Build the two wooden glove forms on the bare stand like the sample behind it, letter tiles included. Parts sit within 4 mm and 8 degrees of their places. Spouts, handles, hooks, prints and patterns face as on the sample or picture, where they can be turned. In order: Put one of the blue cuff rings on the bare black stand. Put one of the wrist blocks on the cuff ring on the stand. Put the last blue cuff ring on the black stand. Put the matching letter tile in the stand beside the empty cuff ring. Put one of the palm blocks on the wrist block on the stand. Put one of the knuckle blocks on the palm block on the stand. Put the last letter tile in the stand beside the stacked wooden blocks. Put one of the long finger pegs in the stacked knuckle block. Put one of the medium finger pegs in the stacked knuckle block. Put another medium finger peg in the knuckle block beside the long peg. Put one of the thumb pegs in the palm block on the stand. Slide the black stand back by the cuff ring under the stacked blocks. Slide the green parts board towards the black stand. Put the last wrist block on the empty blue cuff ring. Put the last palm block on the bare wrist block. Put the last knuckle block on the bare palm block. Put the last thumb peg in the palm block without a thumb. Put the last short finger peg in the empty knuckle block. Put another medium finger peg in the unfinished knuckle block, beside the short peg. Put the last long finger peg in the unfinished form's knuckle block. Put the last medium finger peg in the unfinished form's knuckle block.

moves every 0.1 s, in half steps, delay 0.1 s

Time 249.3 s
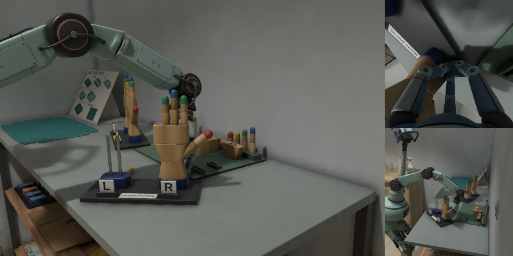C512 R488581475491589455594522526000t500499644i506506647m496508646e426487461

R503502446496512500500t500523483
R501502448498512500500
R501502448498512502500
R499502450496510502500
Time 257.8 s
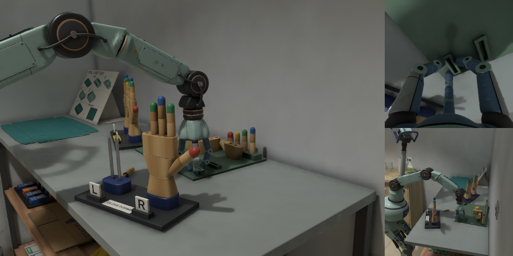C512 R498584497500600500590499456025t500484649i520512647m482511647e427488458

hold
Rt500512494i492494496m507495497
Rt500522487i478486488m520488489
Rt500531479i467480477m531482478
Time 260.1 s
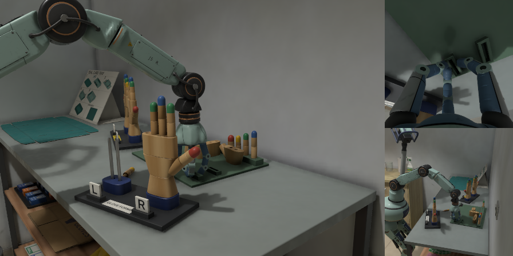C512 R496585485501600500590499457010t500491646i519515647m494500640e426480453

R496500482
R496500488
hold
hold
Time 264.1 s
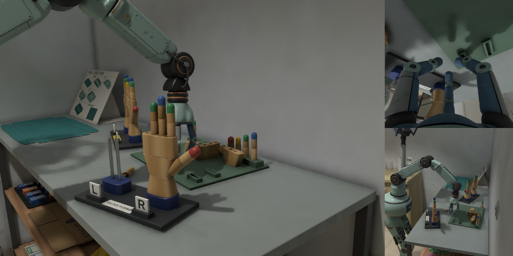C512 R485571488497598482587494451028t500477647i519511646m481511646e426460460

R433512549464512505500
R431512549464512505500
R433512549464512503500
R433512549464512503500
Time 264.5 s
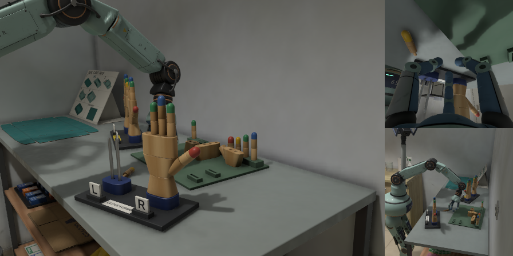C512 R470574498491590457582483446029t500477647i519512647m481511647e421469474

R431514549464510503500
R433514547466510501500
R441514541468510501500
R451514531474506500500
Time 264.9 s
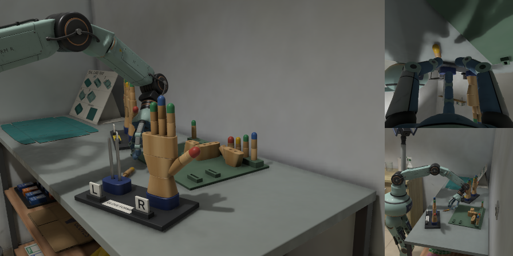C512 R455576508486576436578469446029t500477647i519512647m481511647e416484487

R472514510486504500500
R488514494
hold
hold
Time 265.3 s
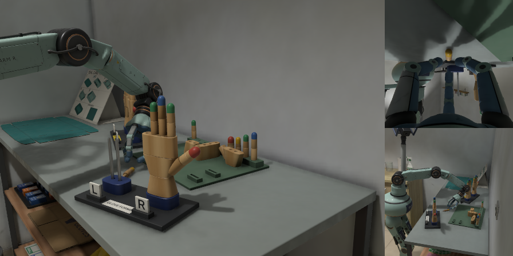C512 R449579509484569430577464447029t500477647i519512647m481511647e413494492

hold
hold
hold
R498510490
R496518480498500500500
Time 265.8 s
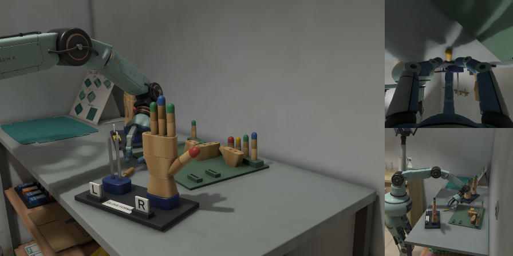C512 R449579509484570430577464447029t500477647i519512647m481511647e413493492

R496522476
R496524478
R496520480
R496514484
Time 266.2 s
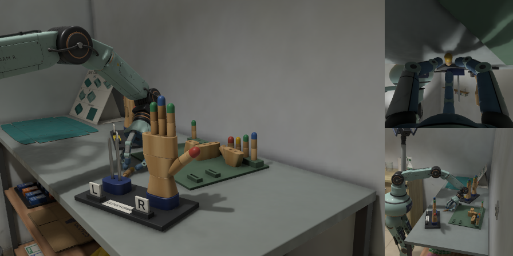C512 R448584504484569429577463447029t500477647i519512647m481511647e414492491

R498506492
hold
hold
Rt500503501i496497500m504497500
hold
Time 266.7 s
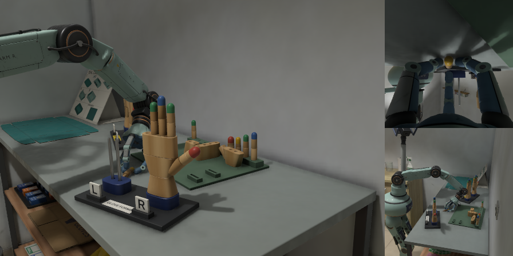C512 R448585502484569429577464447028t500479646i519512647m481511647e414491491

Rt500504501i496497500m505497500
Rt500501499i498499499m502499499
Rt500504498i495497497m505497497
Ri495497498m504498498
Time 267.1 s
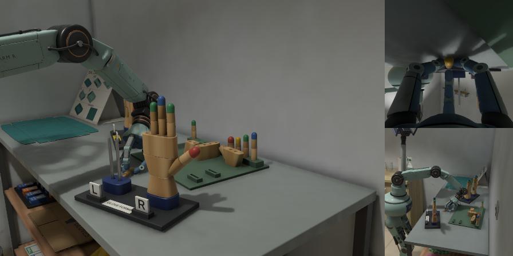C512 R448586502484569429577464447020t500482647i516509647m485509647e415491491

Rt500503499i496497499
R500500500i498497499
hold
hold
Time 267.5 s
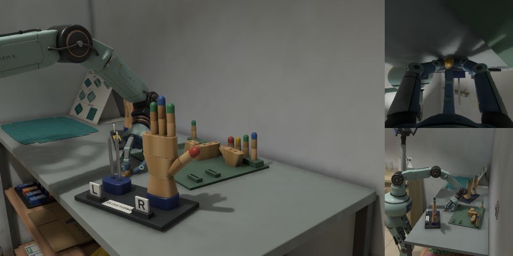C512 R448586502484569429577463447015t500483646i514509646m488507645e415491491

R500484500
R502466502502500500500
R508452506510500496500
R514442510520500492500
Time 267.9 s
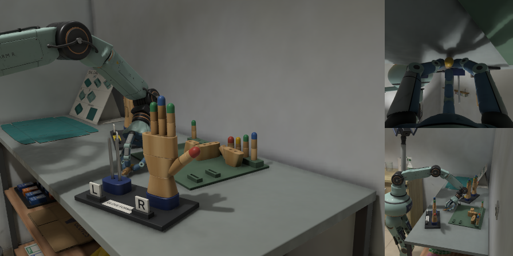C512 R448582503484569430577464447015t500483646i514509646m489507645e414488490

R524436516528502490500
R532440523534502487500
R541448531536502487500
R545458533534502487500
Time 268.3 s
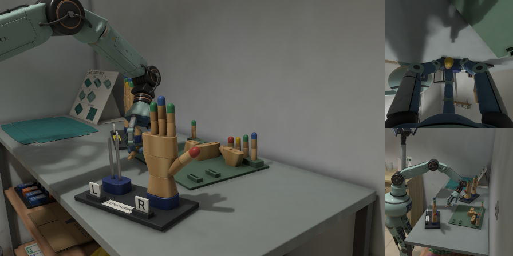C512 R453570507490583445574469440015t500483646i514509646m489507645e413471484

R549466535536504487500
R551474539536504485500
R555480541536502487500
R557486543536502487500t500503499i499496499
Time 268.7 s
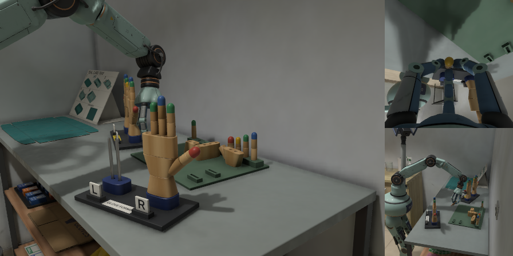C512 R464562515498595469569479431015t500483646i514509646m489507645e413463478

R557488543536504487500
R557490543536504487500
R559492545538502487500i497496498m501499500
R559492543538502487500t500504499i496495498
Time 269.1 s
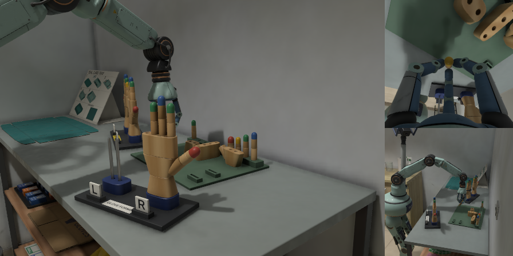C512 R477559526506600495566492425016t500483646i515508646m489507645e415461474

R557492543538502489500
R557492545538502489500
R557494545538504489500m501500499
R559494545538504489500
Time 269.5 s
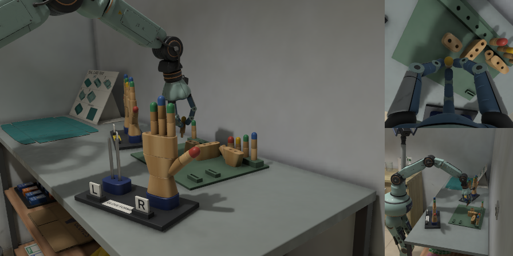C512 R488558535514597519565506424014t500483646i515508646m490506645e419462471

R557498545538502489500
R557506543538502489500
R557518545538502489500
R555532543536502489500
